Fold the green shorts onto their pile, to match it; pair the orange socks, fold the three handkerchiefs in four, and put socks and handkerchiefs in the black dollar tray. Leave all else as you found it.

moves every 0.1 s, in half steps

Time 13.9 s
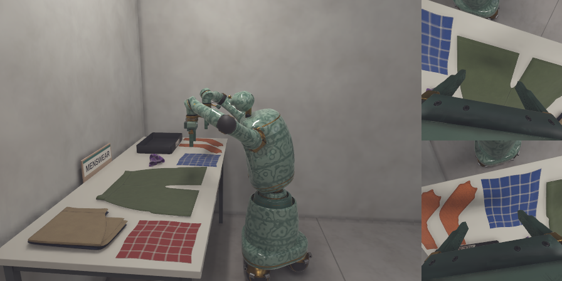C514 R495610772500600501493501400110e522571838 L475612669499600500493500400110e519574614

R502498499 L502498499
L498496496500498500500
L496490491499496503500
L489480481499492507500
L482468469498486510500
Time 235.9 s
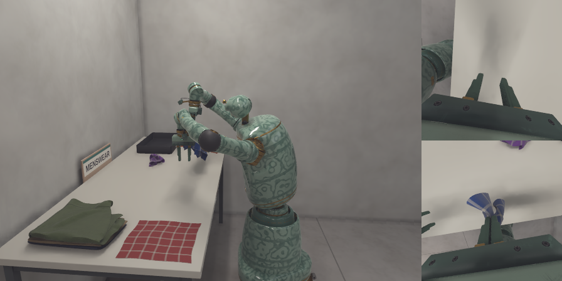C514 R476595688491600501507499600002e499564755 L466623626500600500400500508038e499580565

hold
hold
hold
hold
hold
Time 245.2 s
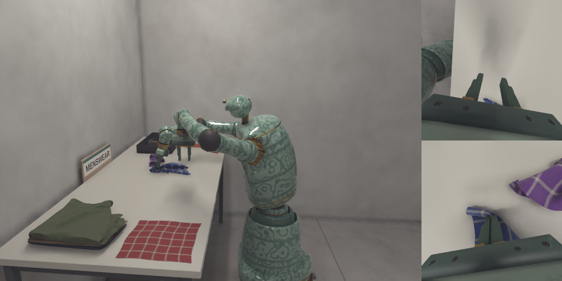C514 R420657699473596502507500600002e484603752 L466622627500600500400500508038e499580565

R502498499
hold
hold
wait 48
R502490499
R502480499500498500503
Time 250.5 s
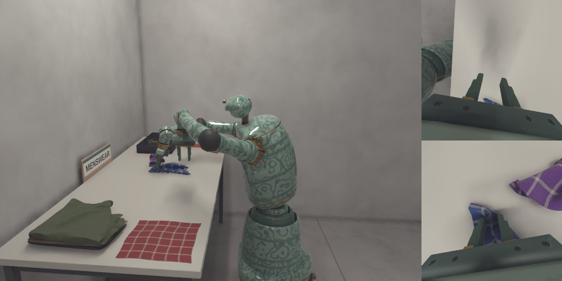C514 R420656699473596502507500600028e484603751 L466623627500600500400500508038e499580565

R503462501500498500503
R503446503499498498500
R504436505498498496500
R505436506498496496500
R510450507500494496500
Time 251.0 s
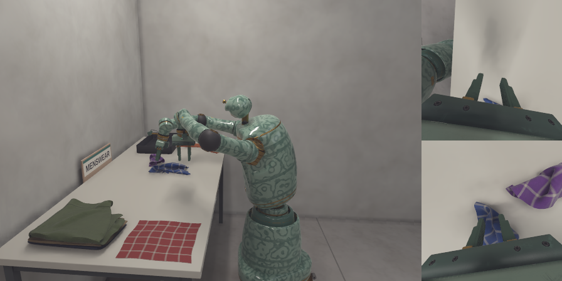C514 R421643699475597501505500600031e485595752 L466622627500600500400500508038e499580565

R513468509500494496503 L502500504
R519480513500492496500 L505504511
R528484518499492494500 L508506518
R536488521501490493500 L511510528
R544490524501490493500 L512514536
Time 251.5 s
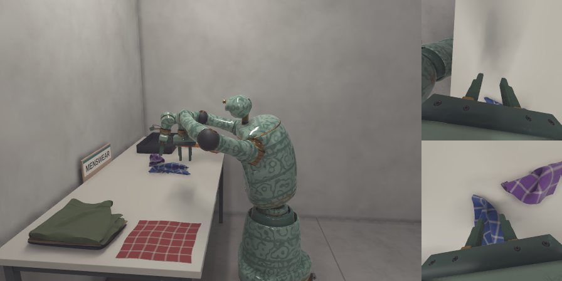C514 R427637703479598499497500600034e487591757 L467624631500600500400500508038e498580567

R554490526501490493500 L515518544
R562490529499492494500 L517520552
R568492535500492491500 L520522559
R575494539500490491503e527504560 L523526564
R580496541500490491500e533504564 L523528571
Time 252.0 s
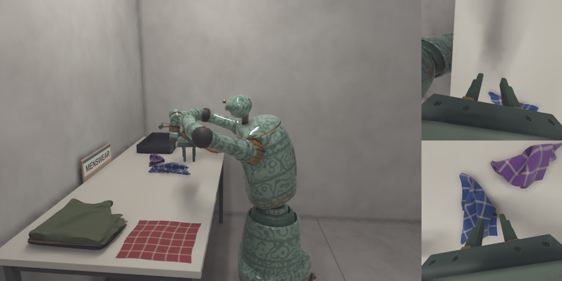C514 R443635712485599498488500599037e493590771 L471630645500600500400500508038e491579576

R584496541501490493500 L522530573
R579496539501492493500 L522526569
R570498534499494494500 L520522559
R551500525500496496500 L515516544
R533498516 L510510526
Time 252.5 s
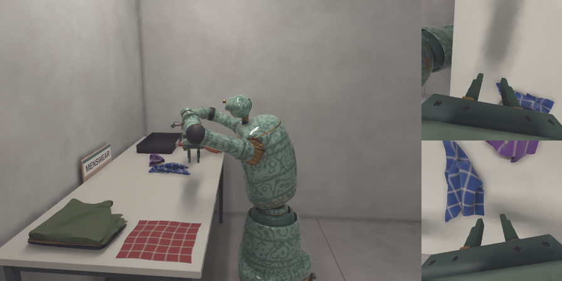C514 R461635721490599498482500598037e502590785 L476637662500600500400500508038e483580590

R516498506501498497500 L505504511
hold
L500500500
hold
L502498499500498500500
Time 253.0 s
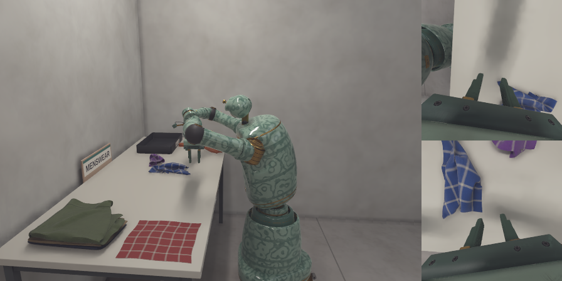C514 R463635722491600498481500598037e503590786 L477638663500600500400500508038e483580592

R502498499498498501500 L500498500500496500500
R501498497498496501500 L500498500500494500500
R500500496498490501500 L498500501500492500500
R499500494499484503500 L496500502500486500500
R499500494497480503500 L495500504499480503500
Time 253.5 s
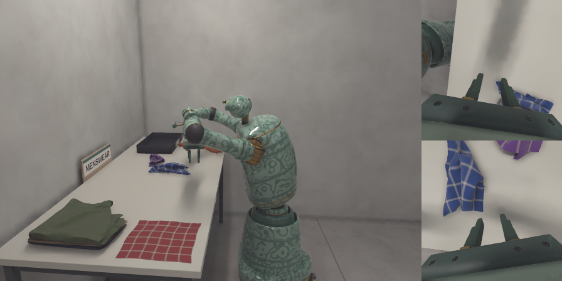C514 R463635721490599496474501597037e503590786 L476638663501600500400501501038e483579592

R499500492497474503500 L496500506499476503500
R498502490497470503500 L494502507500472500500
R498504490495468504500 L494502505500470500503
R498506490495468504500 L493504508500470500500
R498506490495468504500 L493504510500470500500
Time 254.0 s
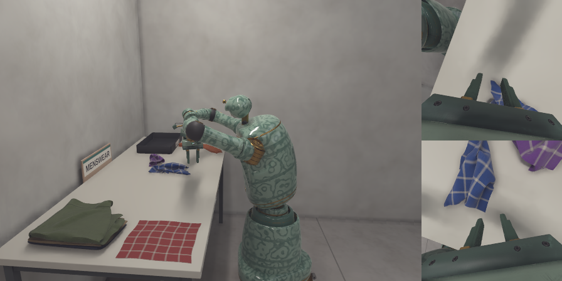C514 R462636719489599490449503586037e504592787 L474638665500600500403500476041e483576594

R498506490496466506500 L493506510500468500500
R500508489496466506497 L493506508501468502500
R500510489495468504500 L493508510501470502500
R500510489495468504500 L493510510500470500503
R500512489495468504500 L494510511500470500500
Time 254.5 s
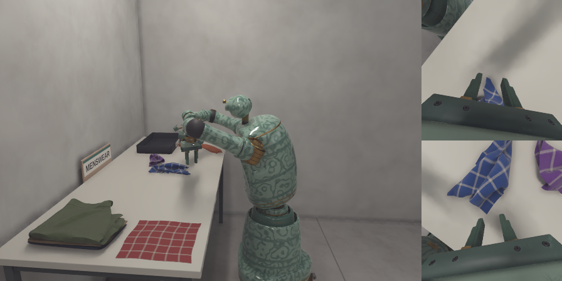C514 R461639716489598483425503567034e504595788 L472641668500600500414500449044e483575598

R500514489495466504500 L494510511500468500500
R500514491495466504500 L494510511501468502500
R500514491495468504500 L492512512501470502500
R500516489495468504500 L492512512500470500500
R500516491496468506500 L494514511500470500500
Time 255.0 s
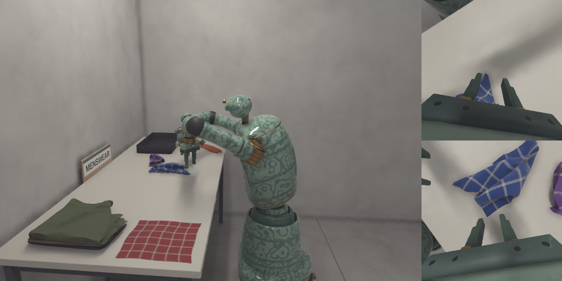C514 R461643713492597476409502541034e503598789 L470644671500600500432500427044e483573602

R500518491496470506500 L494516511500472500500
R502520490497474503500 L495518513501476502500
R500528491496478502500 L493526514501482502500
R500534491496484502500 L494534516500488500500
R501540493496488502500 L494540516500490500500
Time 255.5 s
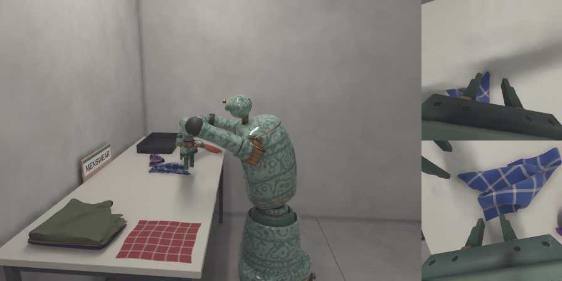C514 R461650711495596471402500519034e503603788 L468651675500600500448500415044e481575607

R503540492498490501500 L496540515500492500500
R501536493498492501500 L497536512500494500500
R502530495498492501500 L498528510501494502500
R501520497 L498520505
R502510499498498501500 L500510504500498500500
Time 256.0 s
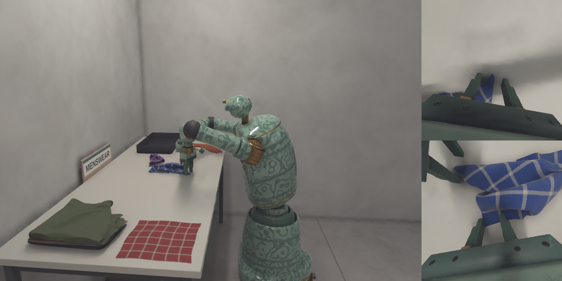C514 R461659710496595469401500512034e502608788 L467659678500600500453500412044e479580611

L501504502
R502500499
hold
hold
hold
R502500499 L500500500
